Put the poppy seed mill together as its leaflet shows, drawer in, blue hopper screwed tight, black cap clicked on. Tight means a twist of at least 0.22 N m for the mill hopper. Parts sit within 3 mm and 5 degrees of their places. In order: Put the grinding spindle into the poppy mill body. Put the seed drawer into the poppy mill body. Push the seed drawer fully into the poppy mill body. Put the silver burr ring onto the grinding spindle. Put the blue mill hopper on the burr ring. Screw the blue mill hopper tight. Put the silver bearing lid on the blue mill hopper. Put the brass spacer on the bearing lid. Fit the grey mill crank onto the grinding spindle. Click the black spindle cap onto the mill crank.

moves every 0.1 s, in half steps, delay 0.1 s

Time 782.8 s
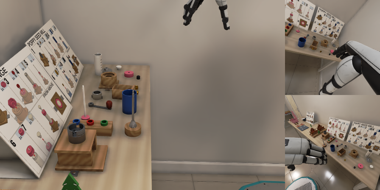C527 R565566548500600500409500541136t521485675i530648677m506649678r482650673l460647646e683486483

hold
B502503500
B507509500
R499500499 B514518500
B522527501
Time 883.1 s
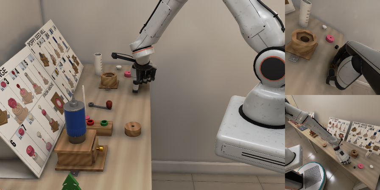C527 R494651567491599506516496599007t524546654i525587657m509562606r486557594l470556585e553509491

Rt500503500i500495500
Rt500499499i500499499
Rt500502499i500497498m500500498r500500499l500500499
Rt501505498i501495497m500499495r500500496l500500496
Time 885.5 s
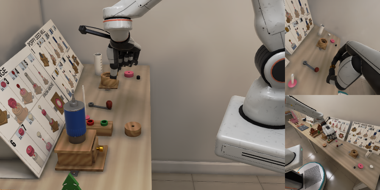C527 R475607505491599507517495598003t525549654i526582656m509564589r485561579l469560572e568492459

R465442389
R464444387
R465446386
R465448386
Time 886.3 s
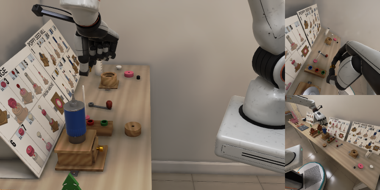C527 R459584455491599506517496599003t525549654i526582656m509564589r485561579l469560572e561496444

R475500415
R481516439
R489526467
R498526489
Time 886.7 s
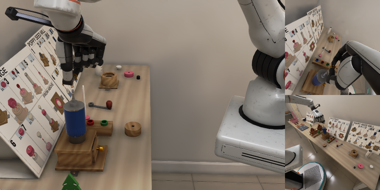C527 R453584437491599506517496599003t525549654i526582656m509564589r485561579l469560572e553502436

R503516497
R503504500
hold
hold
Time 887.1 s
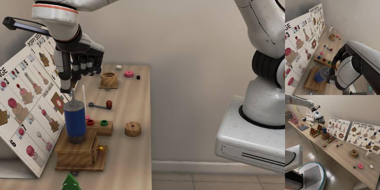C527 R452588435491599505516497599003t525549654i526582656m509564589r485561579l469560572e552503435

hold
hold
hold
R505498503
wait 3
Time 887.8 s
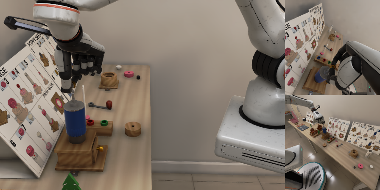C527 R452588436491599505516497599003t525549654i526582656m509564589r485561579l469560572e552503436

R500504500500500497500
R500512500500500494500
R501522501
R501526501
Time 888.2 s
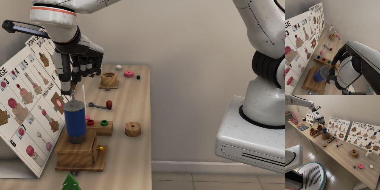C527 R452590435494600505516496599003t525549654i526582656m509564589r485561579l469560572e551504435

R501528501
R503530500
R504530502
R504522502
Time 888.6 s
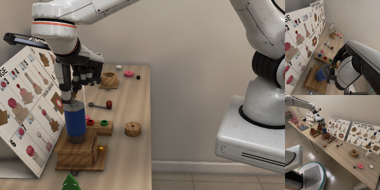C527 R452597436494600505516496599003t525549654i526582656m509564589r485561579l469560572e549506435

R501510501
R503502500
hold
hold
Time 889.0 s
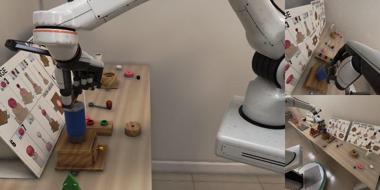C527 R452600436494600505516496599003t525549654i526582656m509564589r485561579l469560572e548506434

R501496501t500505499i501494498
R501494501t500502499i500498499
R503494503t500499500i500501500
R504490502t500499500
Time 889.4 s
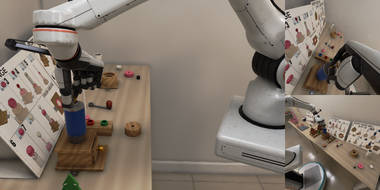C527 R452599436494600505516496599004t524548654i525582657m509564589r485561579l469560572e548506434

R503480500t501498500i500502500
R503468500t501498499i500502499
R503458500t500494499i499507499m500499503r500499502l500499502
R501450501t500495500i499507500m500499508l500500504
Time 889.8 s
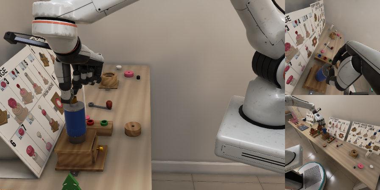C527 R452595436493600505516496599008t525545654i525585656m509564589r485561579l469560572e549505435

R504458502m500497510r500497508l500498505
R504472502t500499501m500499510r500498505l501497508
R501486501m499500508r501496506
R501494501r500498505l502498504
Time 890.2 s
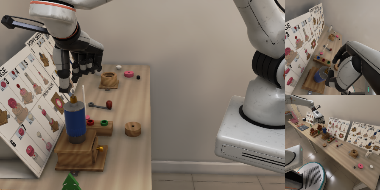C527 R452587436493600505516497599014t525541654i524592656m509561601r486558587l469556580e551504436

Rm500500503l501500502
Rr500500503l501500502
Rm500500501
Rt500496506i500504506m499500506
Rt500482518i497523519m499502528
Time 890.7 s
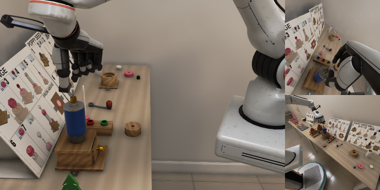C527 R452587436494600505516496599014t525541654i524592657m509561605r486556592l470556584e551504436

Rt498461522i504542521m498531559r500501501
Rt500455514i507542512m497578563
Rt498465503i510529501m501574539r500501502
Ri506513498m503546510
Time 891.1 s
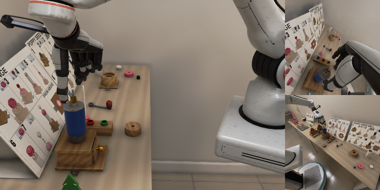C527 R452587436494600505516496599091t523503678i527635679m506595668r486556593l470556584e551504435

Rt498493498i503505499m503521500
Rm501511499
Rt499500500i501499500m500501499
R510498505t499507501i500495500m500490499
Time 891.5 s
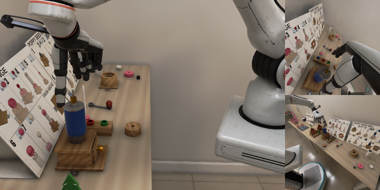C527 R452587436494600505516496599136t522485675i533647678m509648678r486557594l470556584e551504435

R521500511t500511501i500491500m500488500
R537502523500502500500t500511501i500494499m500487501
R547502538t500511500m500487500
R555508555499502499500t500511500i501494499m500488500
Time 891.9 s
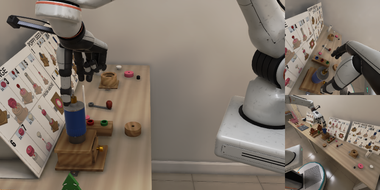C527 R456587438494600505517496599118t522496677i533635679m509635678r486557594l470556584e554501437

R558514571499504499500t500511500i500490500m500488500
R554518581499504499500t500511500i500490500m500488500
R548520586500504497500t500510500i500489500m500488500
R542524592499506496500t500510500i500490500m500488500
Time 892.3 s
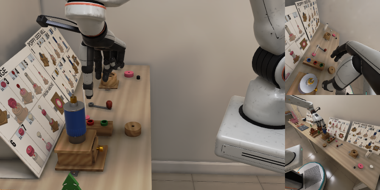C527 R467591452494600504518498598091t522509677i533625678m509618678r486557594l470556584e565494444

R532526592t500509500i500489500m500495500
R525528593500504497500t500510500i500489500m500495500
R519530593500506497500t500509500i500489500m500497500
R512534594500506497500t500501500i500499500m500496500r500500499
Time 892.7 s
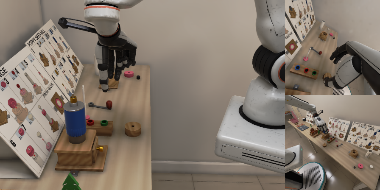C527 R475597472496600502521499598067t522522677i533612678m509608678r486557594l470556584e569492450

R506538597500506497500t500505499i500498499m500495499r500501496l500500498
R499542595501506499500t500502500i500498500m500499500r499500500l500500501
R492544590501504499500t500504500i500495500m500499500r499500500l501500500
R482550585500504500500t500501500i500498500m500502500r500500502l500500501
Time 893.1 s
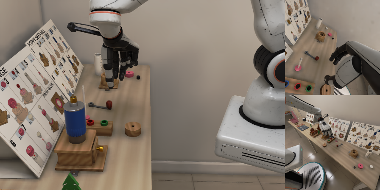C527 R476605492498600501525500597055t522528676i533606678m509603677r486557592l470556583e566493456

R476554581500504500500
R475558571503504500500t500499500
R474556555503502500500
R477552537501502501500
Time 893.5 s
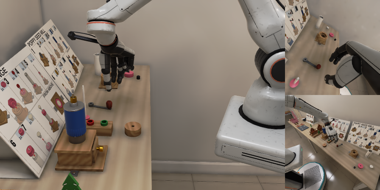C527 R472617510500600500528500596054t522529676i533604678m509604677r486557594l469556584e555499463

R482548524
R489538512
R494528505501500501500
R499514501
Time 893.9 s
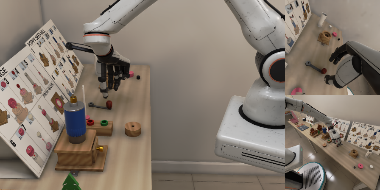C527 R468628516500600500529500596055t522528677i533604678m509605677r486557594l469556584e547505466

hold
R501500499
hold
hold
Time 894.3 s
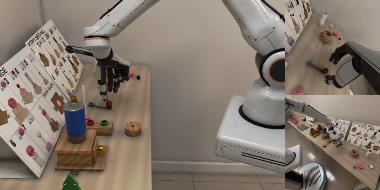C527 R467630516499600500529500596055t522528677i533604678m509605677r486557594l469556584e546506466

hold
R501514501t500503500i500497500m500497500
R501530501t500505500i500495500m500496500
R501542501500502500500m500496500
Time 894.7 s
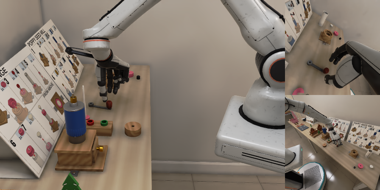C527 R467633516499600500529500596052t522530677i533603678m509603677r486557594l469556584e545507466

R503544500t500504500i500495500m500496500
R503538500t500504500i500496500m500496500
R503526500t499504500m500496500
R503512500m500499500
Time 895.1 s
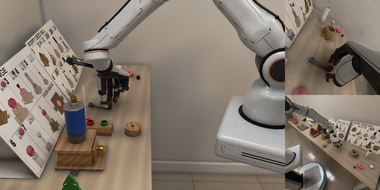C527 R467642516500600500530500595040t522535677i533597678m509598677r486557594l469556584e541511467

Ri500499500m500499500
Rt500503499i500498500m500499500
Rt501507498i500496499m500497499r500500497l501500497
Rt500502500i500498500m500498500r499500500l501500500
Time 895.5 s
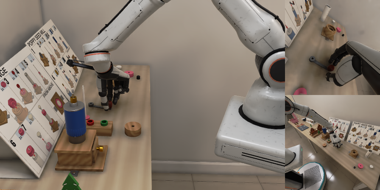C527 R467643516499600500530500595035t521539676i533595678m509596677r486557594l469556584e540511467

Rt500501501i500496501m500496501r500500501
Rt500500501i500497501r500500502
Rt500503500i500495500m500496500
Rt500504500i500493500m500495500
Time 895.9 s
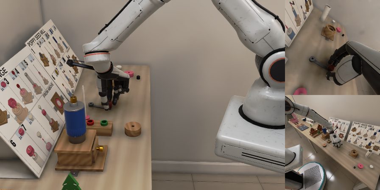C527 R467643516499600500530500595029t522541676i533590678m509592678r486557594l470556584e540511467

Rt500504500i500494500m500495500
Rt500503500i500494500m500495500
Rt500499500i500498499m500495500
Rm500495500
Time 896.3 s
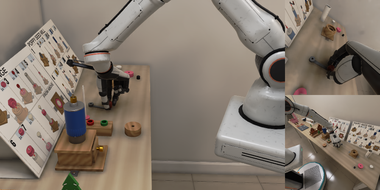C527 R467643516499600500530500595019t522544677i534584679m509585678r486557594l470556584e540511467

Rm500495500
Rt500502500i500499500m500500499
Rt500509498i499496499m500498498r500500498l500500499
Rt501515496i499493498m500495497r500500496l500500496
